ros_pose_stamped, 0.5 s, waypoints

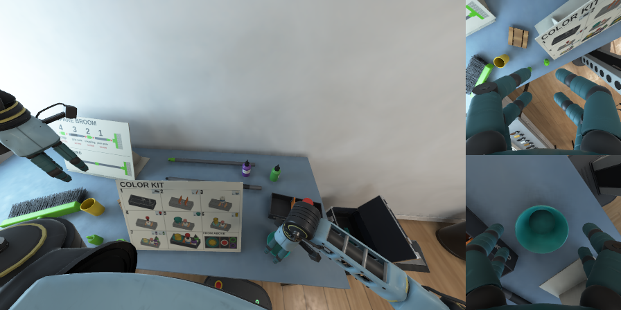R 308 -97 888, 0 0 -100, -87 50 0, 100, tips 19 -58 131, 19 58 131, -19 58 131, -19 -58 131. L 223 473 1200, 0 0 -100, -27 -96 0, 30, tips 18 23 131, 19 -24 131, -19 -24 131, -19 23 131. Base. Head 18 48. Camera 126 26 1500, 64 20 -74, 31 -95 0
right_pose: {position: {x: 0.3076, y: -0.0967, z: 0.8880}, orientation: {x: 0.499, y: -0.867, z: 0.000, w: 0.002}}
right_gripper: {position: 0.0997}
right_thumb: {thumb_x: 0.0186, thumb_y: -0.0580, thumb_z: 0.1311}
right_index: {index_x: 0.0186, index_y: 0.0578, index_z: 0.1313}
right_middle: {middle_x: -0.0186, middle_y: 0.0578, middle_z: 0.1313}
right_ring: {ring_x: -0.0186, ring_y: -0.0578, ring_z: 0.1313}
left_pose: {position: {x: 0.2228, y: 0.4727, z: 1.1999}, orientation: {x: 0.991, y: -0.137, z: -0.002, w: 0.001}}
left_gripper: {position: 0.0302}
left_thumb: {thumb_x: 0.0184, thumb_y: 0.0229, thumb_z: 0.1313}
left_index: {index_x: 0.0186, index_y: -0.0235, index_z: 0.1313}
left_middle: {middle_x: -0.0186, middle_y: -0.0236, middle_z: 0.1312}
left_ring: {ring_x: -0.0186, ring_y: 0.0230, ring_z: 0.1311}
base: {forward: 0.0000, left: 0.0000, turn_left: 0.000}
head: {pan: 0.312, tilt: 0.839}

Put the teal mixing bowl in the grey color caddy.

right_pose: {position: {x: 0.3116, y: -0.0962, z: 0.8559}, orientation: {x: 0.499, y: -0.866, z: 0.000, w: 0.002}}
right_gripper: {position: 0.0871}
right_thumb: {thumb_x: 0.0186, thumb_y: -0.0501, thumb_z: 0.1322}
right_index: {index_x: 0.0186, index_y: 0.0470, index_z: 0.1325}
right_middle: {middle_x: -0.0186, middle_y: 0.0470, middle_z: 0.1325}
right_ring: {ring_x: -0.0186, ring_y: -0.0470, ring_z: 0.1325}
left_pose: {position: {x: 0.2229, y: 0.4728, z: 1.1999}, orientation: {x: 0.991, y: -0.137, z: -0.001, w: 0.001}}
left_gripper: {position: 0.0305}
left_thumb: {thumb_x: 0.0190, thumb_y: 0.0236, thumb_z: 0.1310}
left_middle: {middle_x: -0.0186, middle_y: -0.0233, middle_z: 0.1312}
left_ring: {ring_x: -0.0186, ring_y: 0.0227, ring_z: 0.1310}
base: {forward: 0.0000, left: -0.0001, turn_left: 0.000}
